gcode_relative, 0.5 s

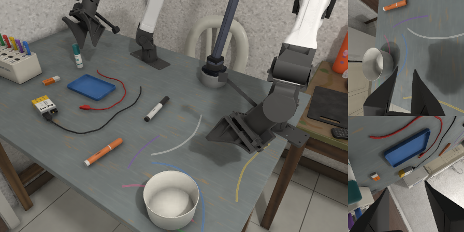R 300 -359 124, 70 42 -58, -24 90 36, 75. L 337 261 107, 53 -37 -76, -83 -3 -56, 32. Camera 760 543 576, -55 -54 -63, -71 71 1

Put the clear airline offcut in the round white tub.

T2 G91 G1 X21.2 Y-41.7 Z-18.2 A24.5 B-2.2 C-35.3 S32.5
